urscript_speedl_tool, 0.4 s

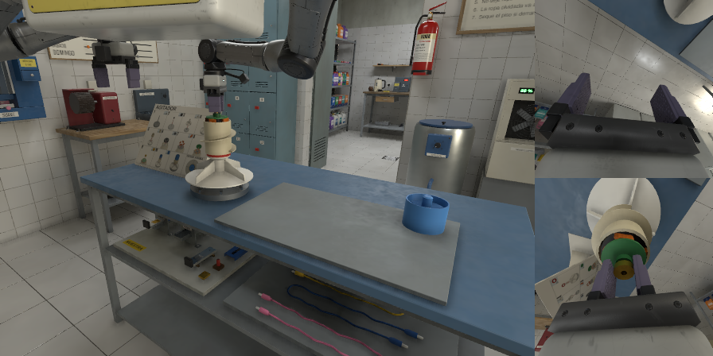R -168 109 1025, 0 100 0, -10 0 -99, 29. L -418 28 887, 0 100 0, 96 0 -29, 94. Base. Camera 404, 0 33 95, 100 -1 0

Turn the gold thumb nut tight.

speedl(in_tool([0.000, 0.000, -0.002, 0.00, 0.00, 0.58]), a=5) # right
rq_move(135) # right
speedl(in_tool([0.000, 0.000, 0.000, 0.00, 0.00, 0.00]), a=5) # left
rq_move(0) # left
set_base([0.000, 0.000, 0.000])
